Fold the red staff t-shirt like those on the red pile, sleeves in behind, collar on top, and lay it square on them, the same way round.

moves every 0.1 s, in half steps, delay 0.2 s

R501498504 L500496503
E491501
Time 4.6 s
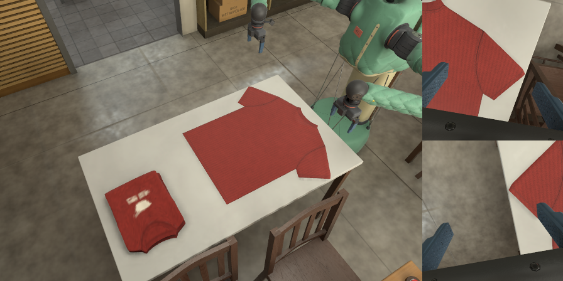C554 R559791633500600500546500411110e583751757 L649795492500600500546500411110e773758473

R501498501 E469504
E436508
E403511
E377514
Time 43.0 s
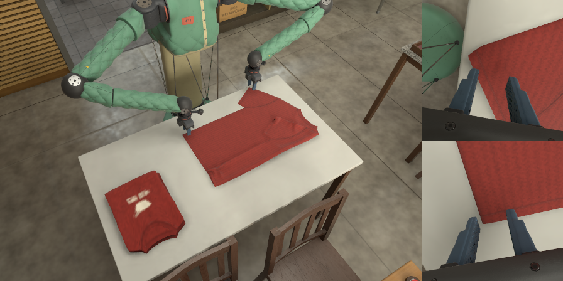C554 R462847521501600500548500412036e344748514 L557847606500600500548500412037e653753677

R499508502 L499510504
R497518501 L498520506
R496528501e513508494 L497528508
R496532501 L497532509
R496530501 L495532509
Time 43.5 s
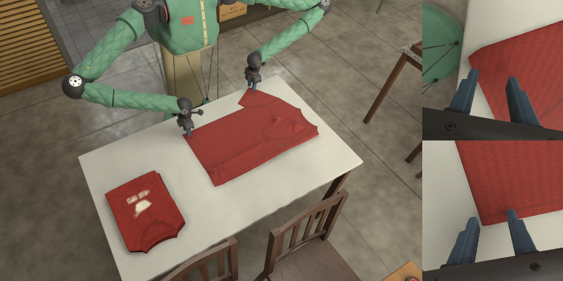C554 R462849521501600500548500412036e344749514 L557849607500600500548500412037e653754677

R497522503 L496524505
R497514503 L498514506
L499504504
R500502500500500500494 L499502502500500500493
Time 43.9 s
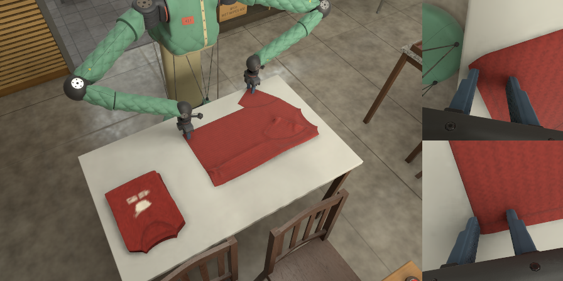C554 R461856521501600500548500412036e345751514 L556856608500600500548500412037e652758676

R501502498 L501502498
R502502494500500500490 L504502495500500500490
R503502492 L504502493500500500490
R502502494500500500492 L504502493500500500490
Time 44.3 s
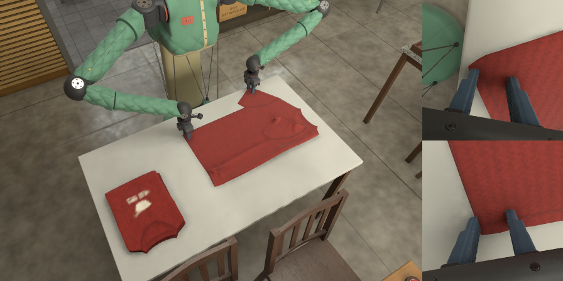C554 R461856521501600500548499412026e345751514 L557856608500600500548500412027e652758676

R504502495 L504502493
R504502495502500501494 L504502495498500499495
R502502494 L504502495
R502502494500500500496 L504502495500500500496
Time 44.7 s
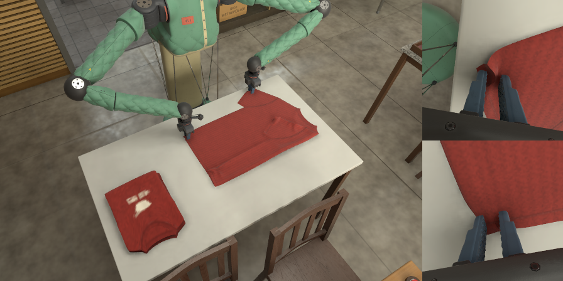C554 R462856519501600500548499412018e346751514 L557856606500600501548501412017e652757676

R502502494 L504502495
R502502494499500502497 L504502495500500500497
hold
R500502500500500500505 L501502498498500499504
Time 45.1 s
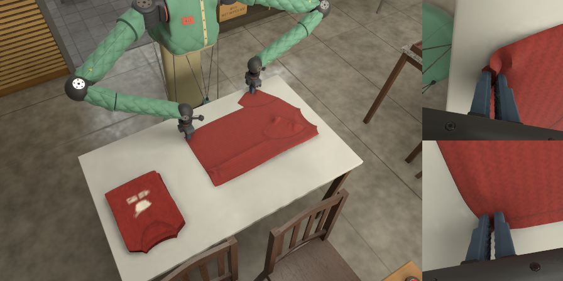C554 R463856518501600500548500412007e347751513 L558856605500600500548501412007e652757676

R497502501500500500495 L500502500498500499495
R498502499
hold
hold
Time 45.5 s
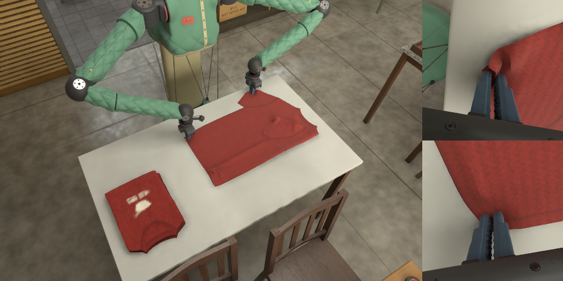C554 R463856517500600500548500412002e347751513 L558856605500600500547500412006e652757676

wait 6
L500496500
R500498500 L501490498502500501500
R501494498502500501500 L504480495504500501500
R501488498504500501500 L505466491504500501500e503478491
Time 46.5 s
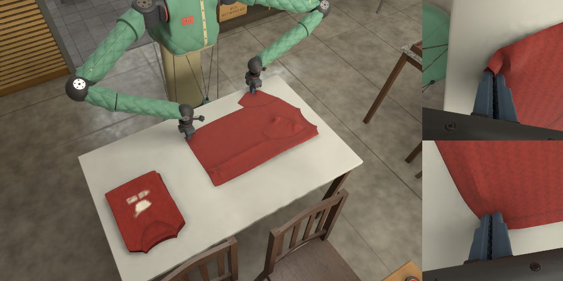C554 R463856517500600500548500412002e347751513 L558856604500600500547500412003e652757676

R501480496506500502500 L506452487506500502500e506468489
R502474494506500502500 L508442482506500502500
R505472491507500504500 L513434473507498504500
R506472489507500504500 L520428467509500505500
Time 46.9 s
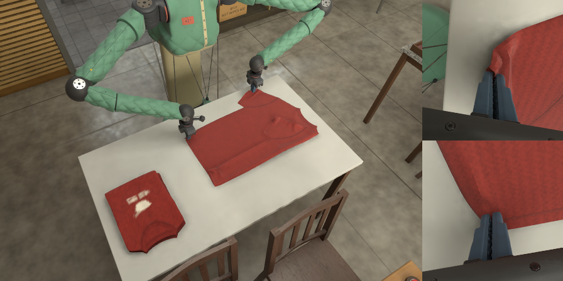C554 R464854516499600503548503412002e348750512 L560850602499600503547503412003e653753675

R510470484509500505500 L525422456509500505500
R510470482509500505500 L525426451509500505500
R510470482509500505500 L529430444509500505500e497466465
R508476482509500505500 L529440446509500505500e498466463
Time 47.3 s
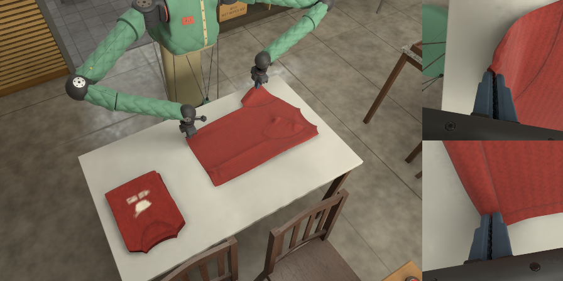C554 R465848514496600508548509413002e349748511 L564835595495600508548510413003e654745674

R506484489 L517464468e498480474
R501492496e515496492 L506484489e497500484
L499496502e500504494
hold
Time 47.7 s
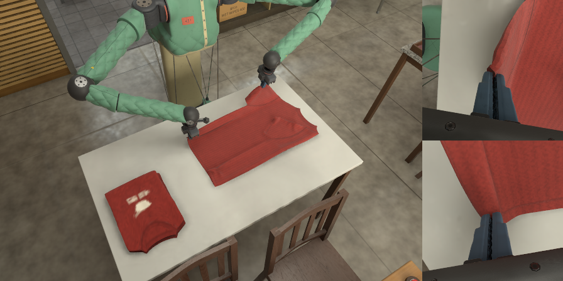C554 R467844510493599514547516413002e352745509 L569823584492599514547516413003e654739669

hold
hold
L500500500
R499500502
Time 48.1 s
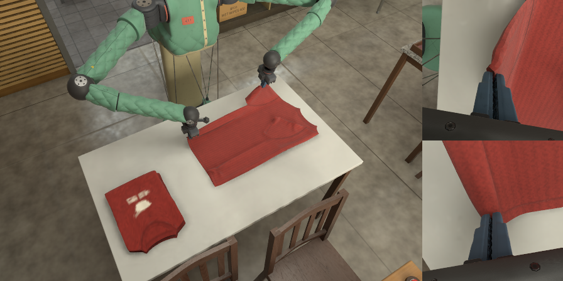C554 R467844510493599514547516413002e352745509 L569823584492599514547516413003e654739669

R499500502
hold
hold
L499498502
